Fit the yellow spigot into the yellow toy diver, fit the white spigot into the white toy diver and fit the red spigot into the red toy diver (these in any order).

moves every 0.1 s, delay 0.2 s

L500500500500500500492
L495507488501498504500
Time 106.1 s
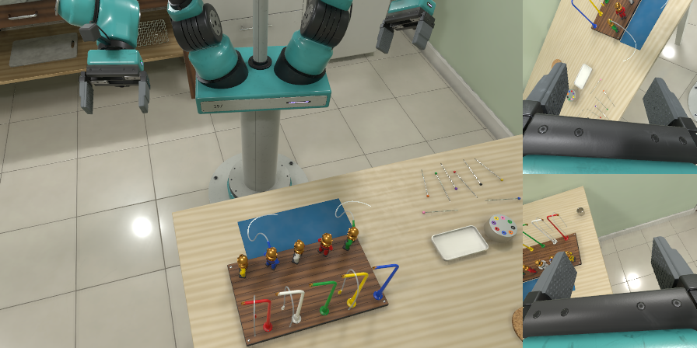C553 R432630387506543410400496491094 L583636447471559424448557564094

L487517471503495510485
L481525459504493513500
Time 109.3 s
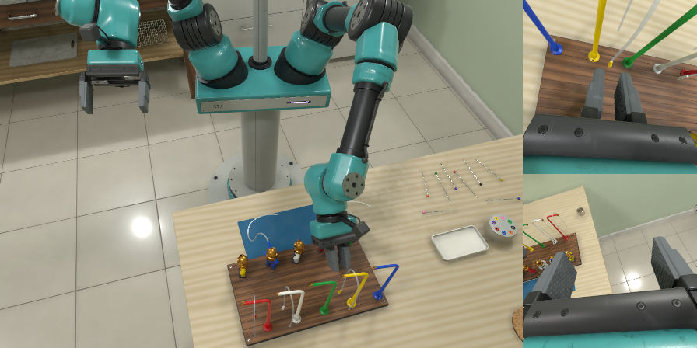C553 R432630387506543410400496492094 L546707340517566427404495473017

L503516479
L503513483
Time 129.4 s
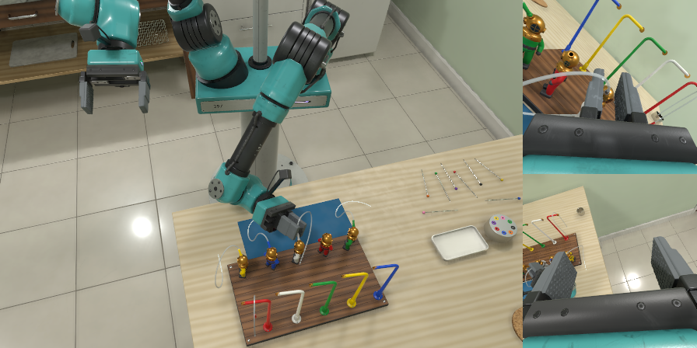C553 R432630387506543410400496492094 L524704362569487429433451444017

L487490511516508502500
L492491506517508502500
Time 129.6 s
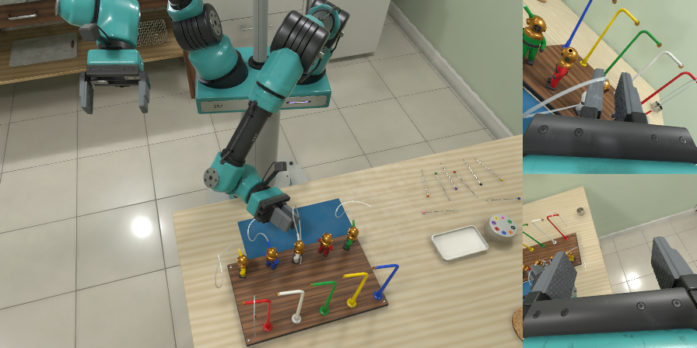C553 R432630387506543410400496492094 L519702367565493425430455444017

L494491502516509501500
L497492500516509501500
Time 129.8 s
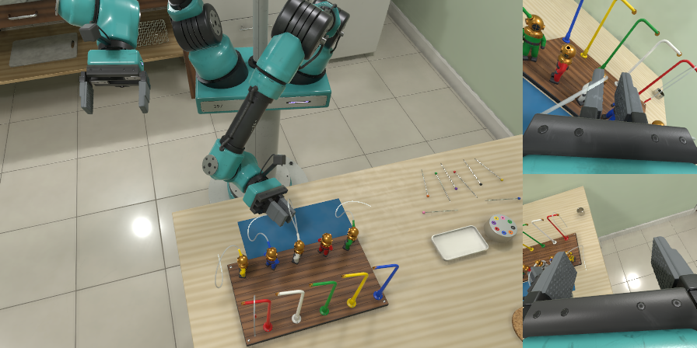C553 R432630387506543410400496491094 L517699369561504421428461443017

L498492499517508502500
L498492499517508502500
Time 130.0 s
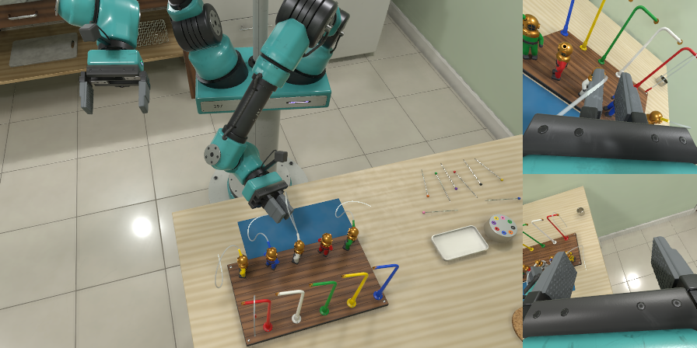C553 R432630387506543410400496492094 L516698369556512418425466443017

L499492500516509501500
L499492500516509501500
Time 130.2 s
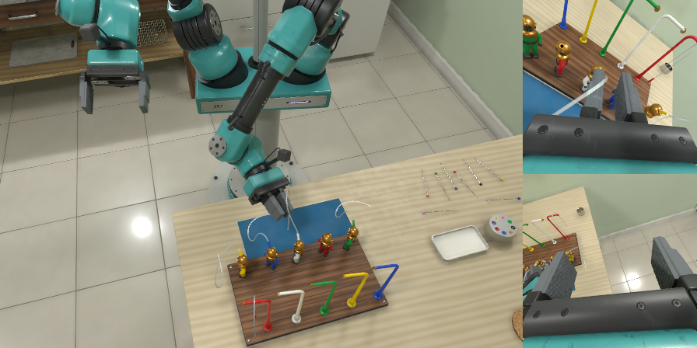C553 R432630387506543410400496492094 L515696369551523417422473444017

L498492500516509502500
L497492500516509502500
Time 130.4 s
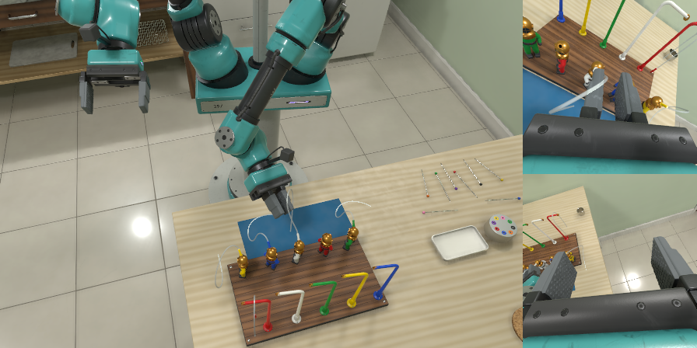C553 R432630387506543410400496492094 L515695369545534417418479446017

L498493500517508501500
L498493500517508501500
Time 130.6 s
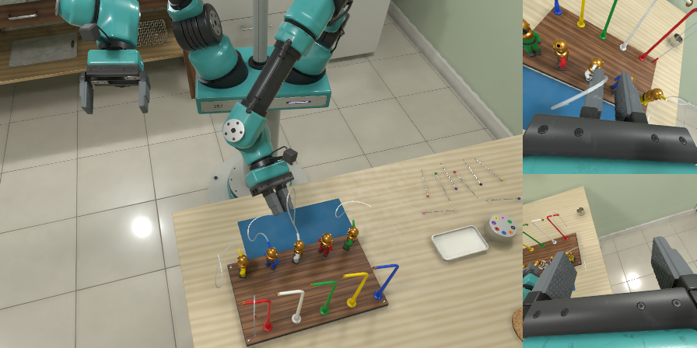C553 R432630387506543410400496491094 L514692369538547420414485451017

L498492498516509502500
L496493495516510501500
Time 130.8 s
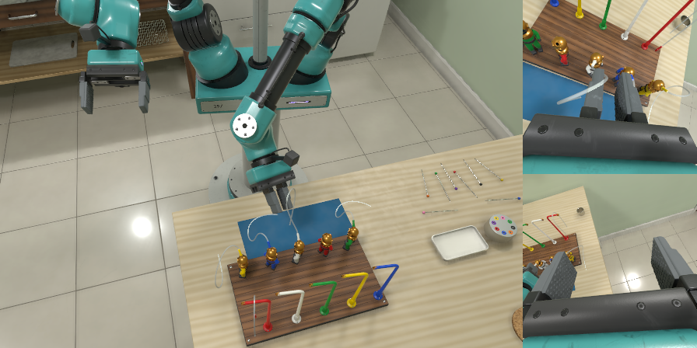C553 R432630387506543410400496492094 L514691369533557425411491454017

L493494490515510500500
L485498478510510499500
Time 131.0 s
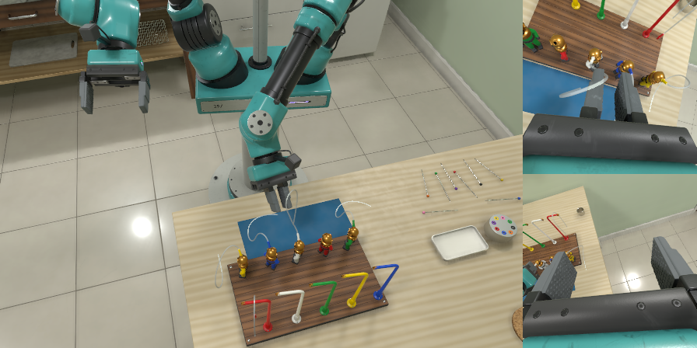C553 R432630387506543410400496492094 L513689368527566430409495460017

L479504465504509497500
L475509458498508495500
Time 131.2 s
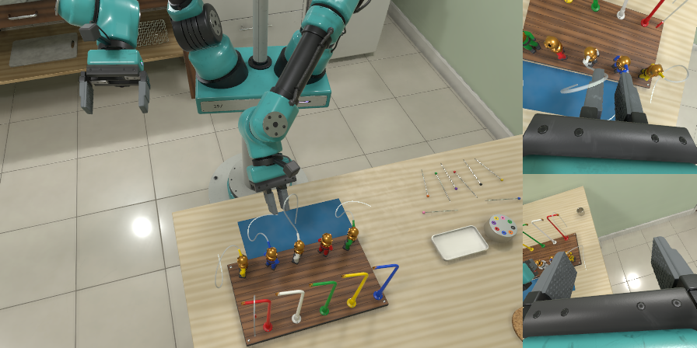C553 R432630387506543410400496492094 L511688365522573435406499467017

L475511455494507495500
L475514455493506495500
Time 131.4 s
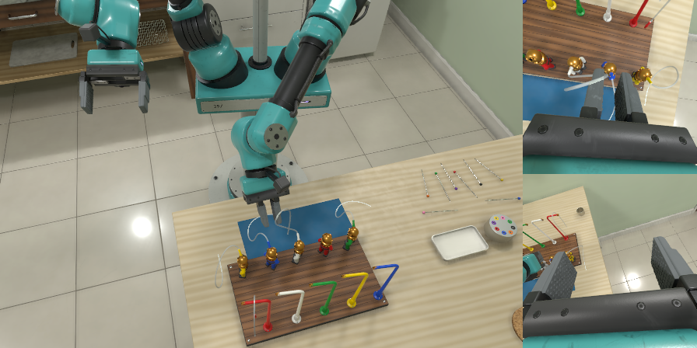C553 R432630387506543410400496492094 L506689357520573435404503473018

L479516458493505495500
L485520462495504497500
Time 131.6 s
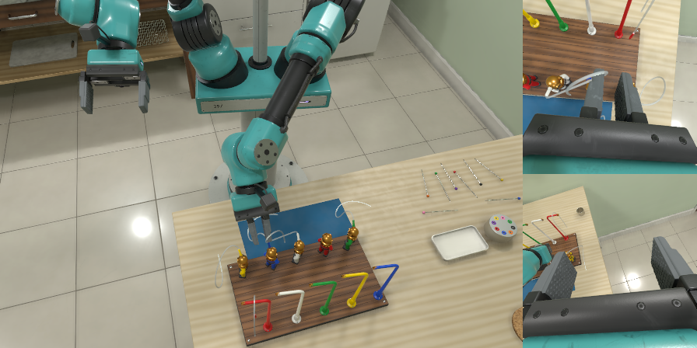C553 R432630387506543410400496492094 L501691347519570431403505478017

L492524467497502498500
L498528471498501499500
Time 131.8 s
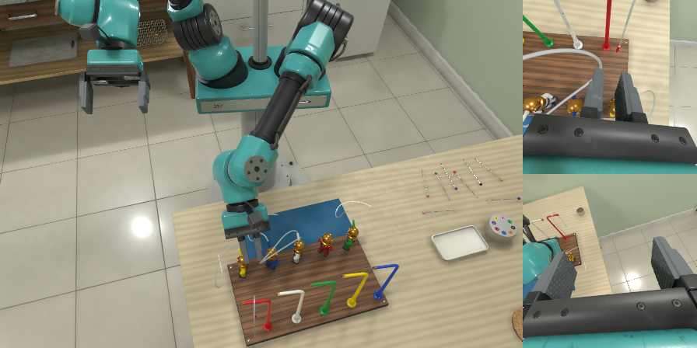C553 R432630387506543410400496492094 L496695338519566427402508481017

L502528477
L504519486
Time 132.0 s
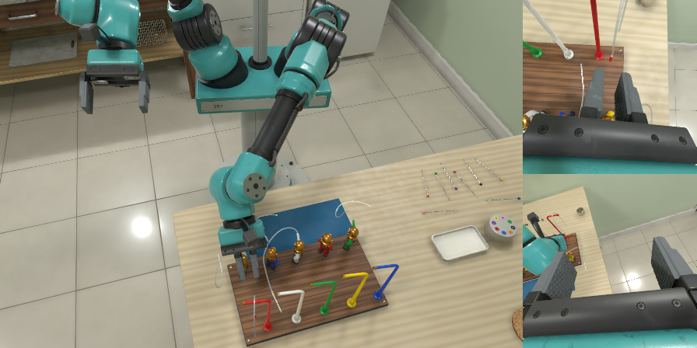C553 R432630387506543410400496492094 L495701331519565426402509483017

hold
hold
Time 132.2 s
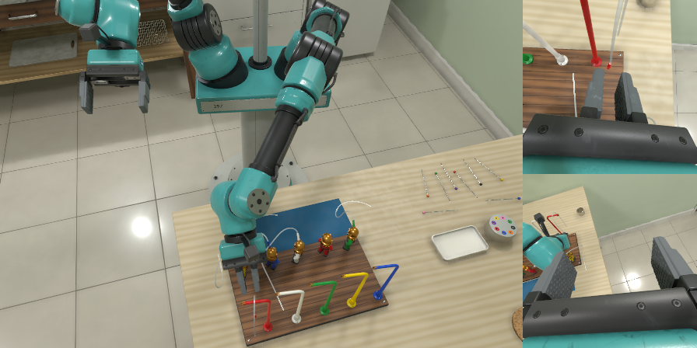C553 R432630387506543410400496492094 L496705327519565426402509483017

hold
hold
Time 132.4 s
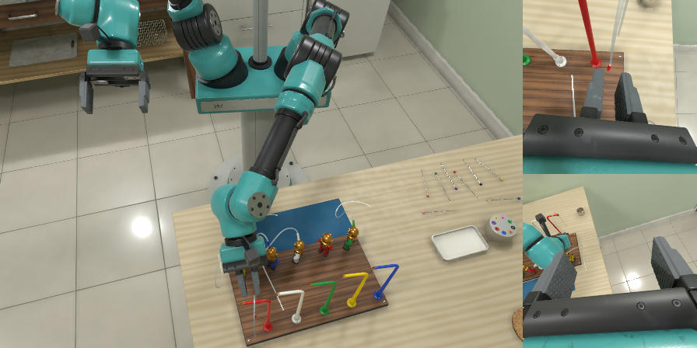C553 R432630387506543410400496492094 L496707326519564426402509483017

L502509490499503500500
L504517481500505500500
L505520479500505500500
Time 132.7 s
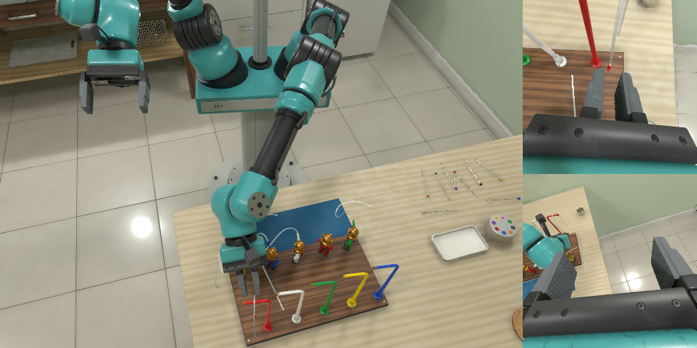C553 R432630387506543410400496492094 L496707326519564426402509483017

L503516482499505500500
L503514486
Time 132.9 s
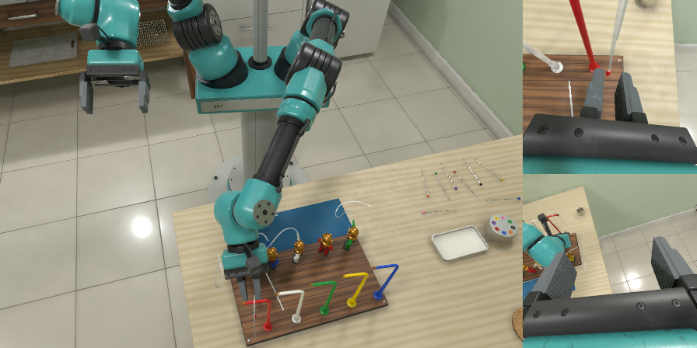C553 R432630387506543410400496492094 L496709323516564425401508486017

L502510490
L500505495500501500500
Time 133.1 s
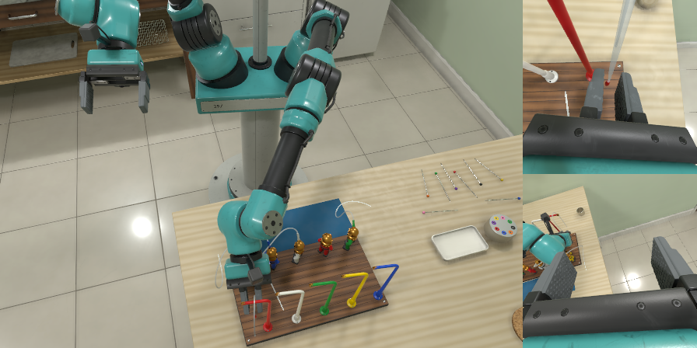C553 R432630387506543410400496492094 L498714318513564424401509490017

L501502498
hold
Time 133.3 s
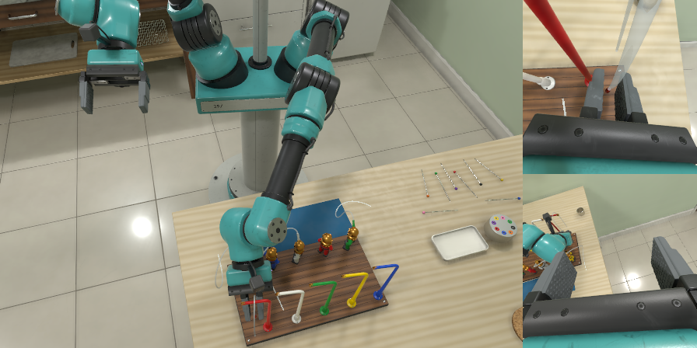C553 R432630387506543410400496492094 L498716316513564424401509491017

L500501500500500500483
hold
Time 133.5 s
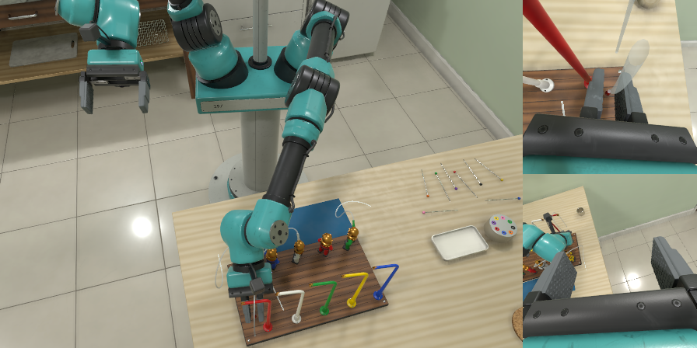C553 R432630387506543410400496492094 L498717315512564424401509491017

L500500500
hold
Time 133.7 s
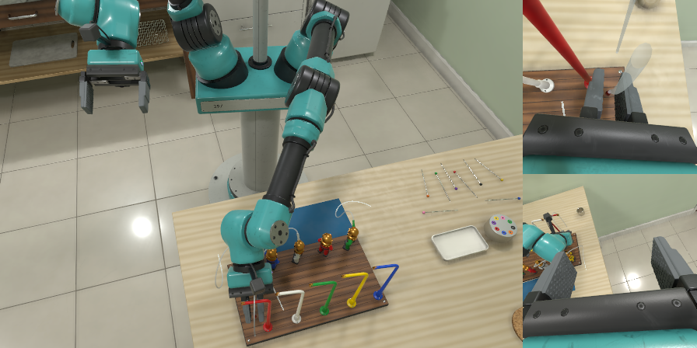C553 R432630387506543410400496492094 L498717315512564424401509491017

hold
hold
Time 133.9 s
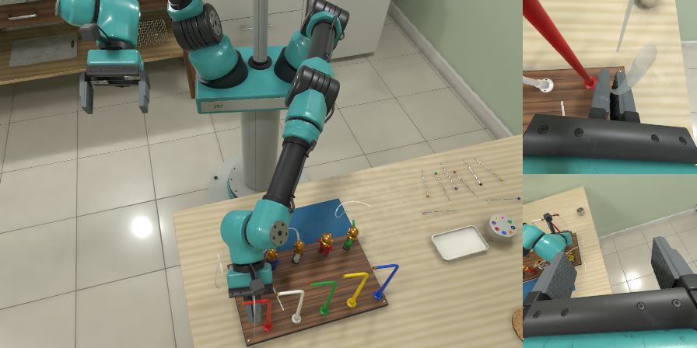C553 R432630387506543410400496492094 L498717315512564424401509491006

hold
hold
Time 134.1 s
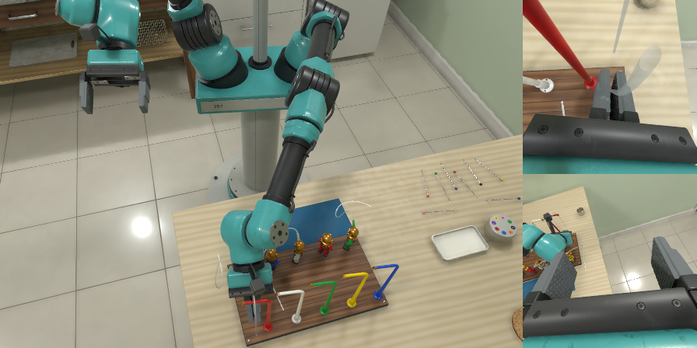C553 R432630387506543410400496492094 L498717315512564424401509491005

L499486508498500500500
L499471517496500499500
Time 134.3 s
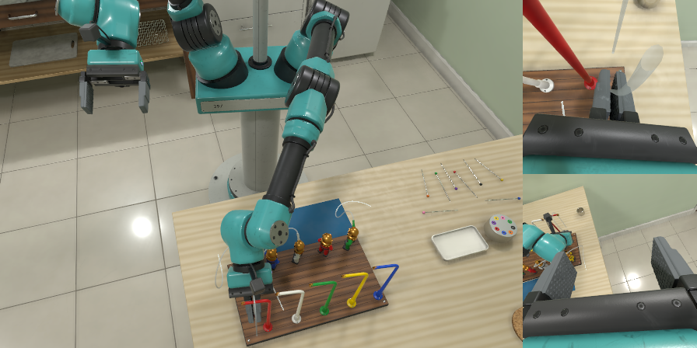C553 R432630387506543410400496492094 L498717315512564424401509491005

L500464522494501498500
L504468524493501498500
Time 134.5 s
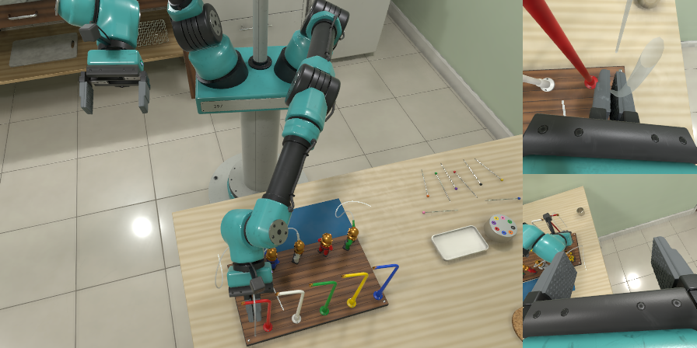C553 R432630387506543410400496492094 L498717316512564424401509491005

L511470528491500497500
L518475532489500496500
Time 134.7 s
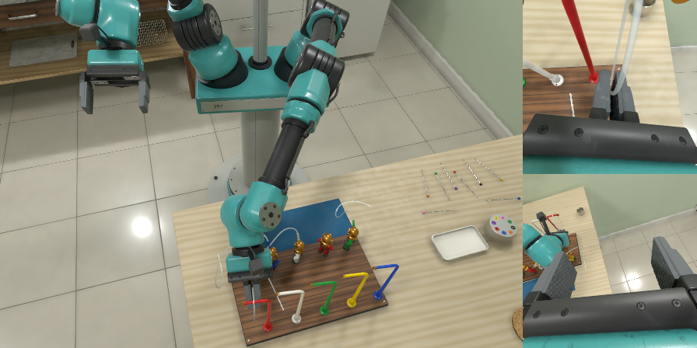C553 R432630387506543410400496492094 L498709320512560421401509491005

L523480533488501496500
L525483533487501496500
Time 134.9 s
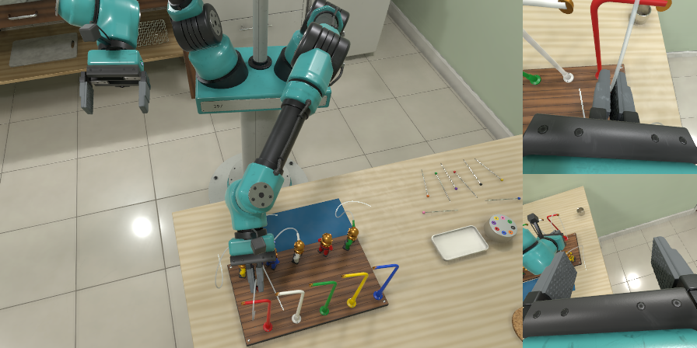C553 R432630387506543410400496491094 L500700327513553416401511491005

L527487533486500496500
L527491535486500495500
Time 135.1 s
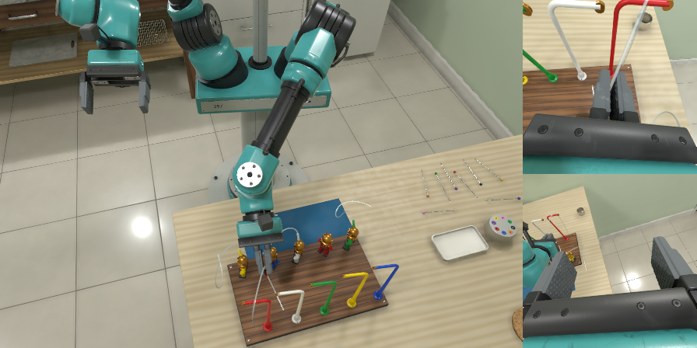C553 R432630387506543410400496491094 L505696335513544411401513492005

L526497533486501495500
L526502532485501496500
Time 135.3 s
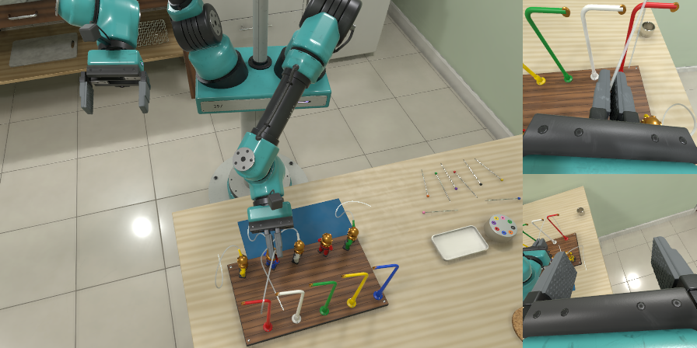C553 R432630387506543410400496491094 L511692342514534407402515491005

L524508530486501496500
L522512529486501496500
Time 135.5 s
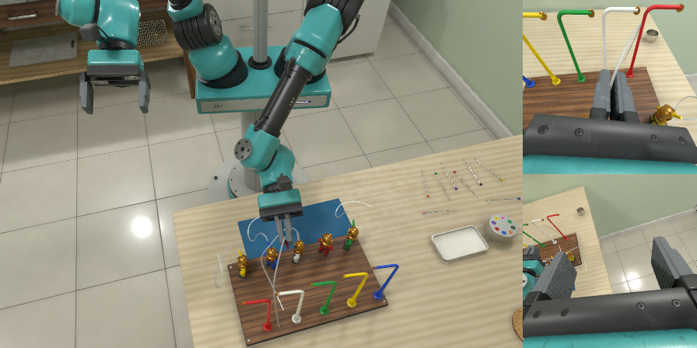C553 R432630387506543410400496491094 L517691350514524404402517491005

L521516527487500496500
L521517526487500496500
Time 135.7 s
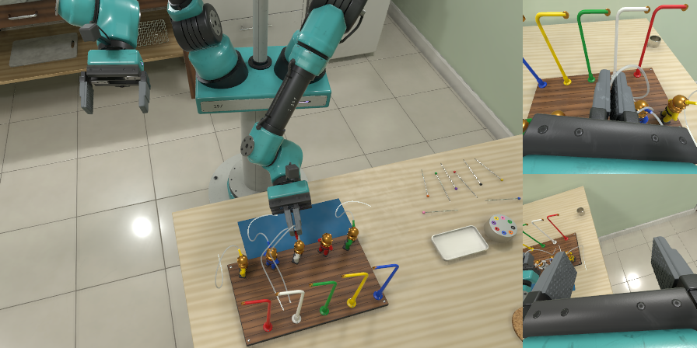C553 R432630387506543410400496491094 L522693356513514402402519490005

L513512517491501498500
hold
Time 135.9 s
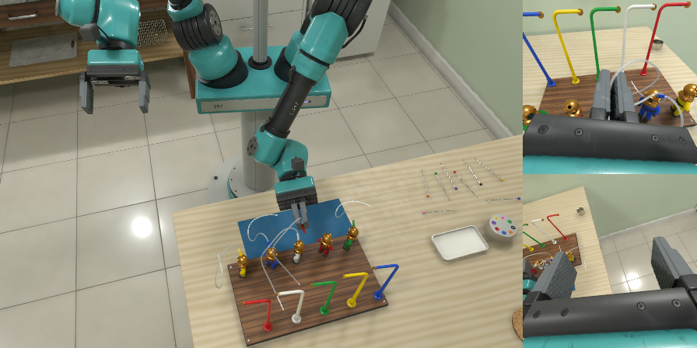C553 R432630387506543410400496491094 L526696362513504401403521489005

L501501501
hold
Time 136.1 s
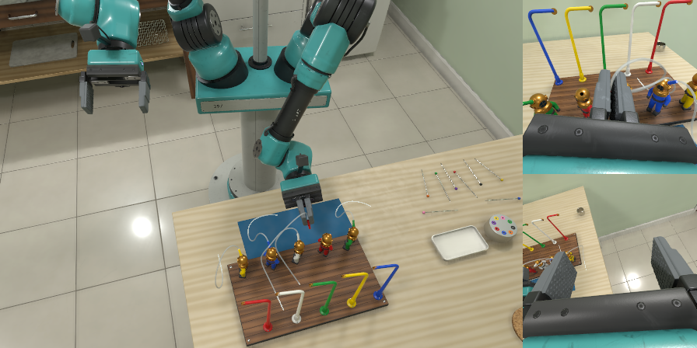C553 R432630387506543410400496491094 L529698366512497401403522488005

hold
hold
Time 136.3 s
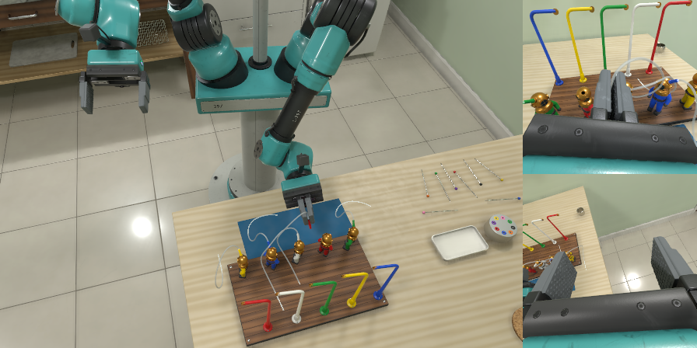C553 R432630387506543410400496492094 L530699367511496401403522488004

L511500499503499500500
L521501498506499501500
L522502498506499502500
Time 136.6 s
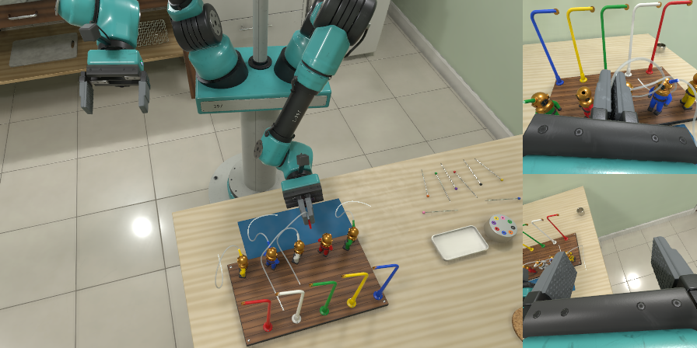C553 R432630387506543410400496492094 L530699367512496401403522488004

L516503497504500501500
L509504496502500501500
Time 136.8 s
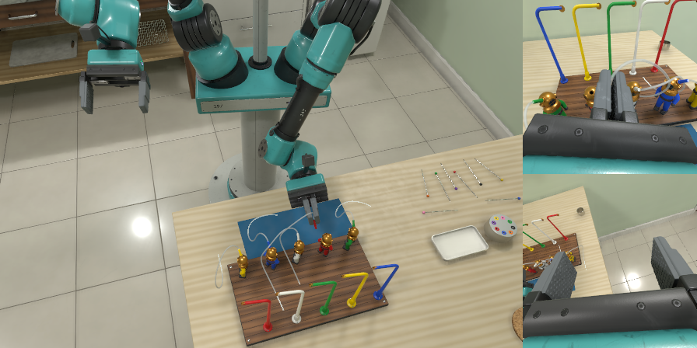C553 R432630387506543410400496492094 L533699367512498401403522488004

L504505495
L502505496
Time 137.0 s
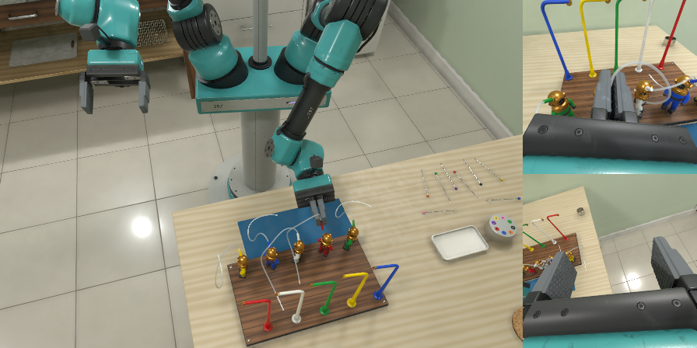C553 R432630387506543410400496492094 L537700366513503401403521488004

L502505497
L501505497
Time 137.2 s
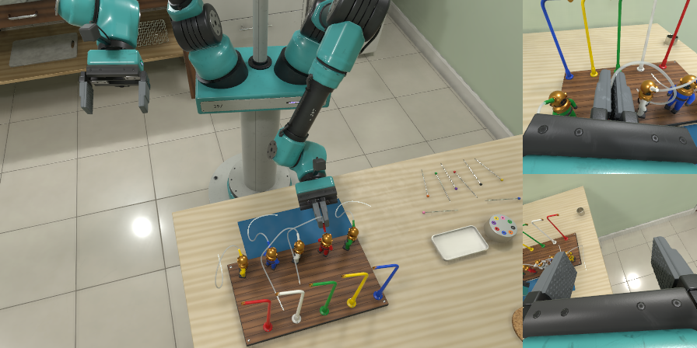C553 R432630387506543410400496492094 L539701365513504401403520488004

L501505496499500499500
L501506495498500499500
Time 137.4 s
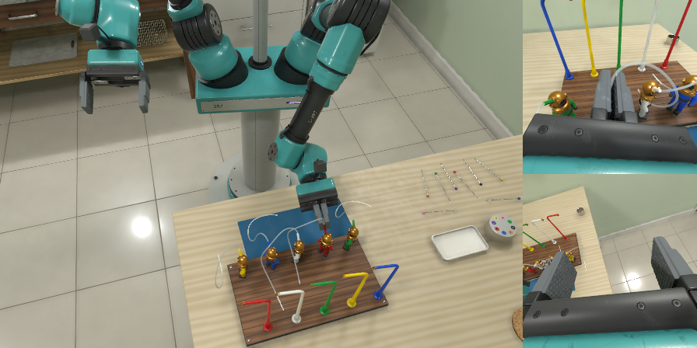C553 R432630387506543410400496492094 L539701364513504401403520488004

L501507494
L501507493504500501500
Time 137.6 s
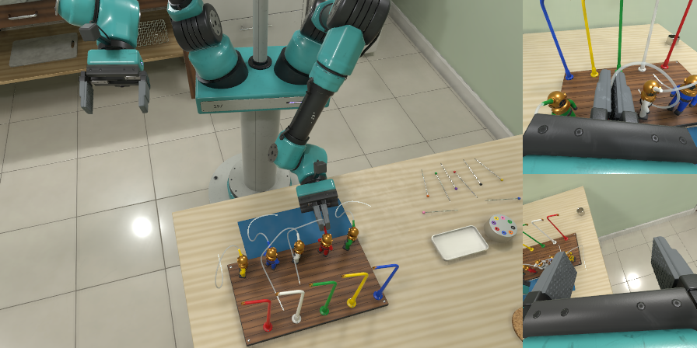C553 R432630387506543410400496492094 L539702364513503401403521488004

L501506492508499501500
L501506493505500501500
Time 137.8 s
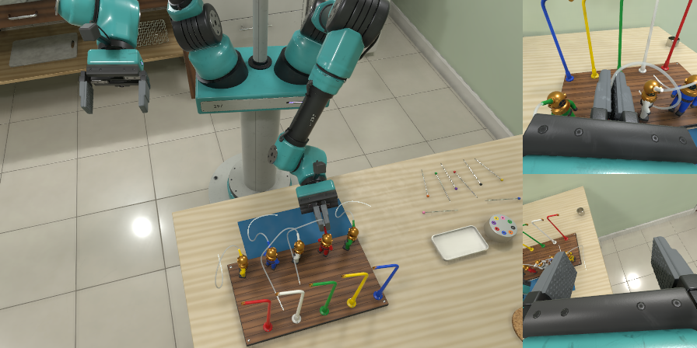C553 R432630387506543410400496492094 L539702364513501401403521487004

L501506494500501500500
hold
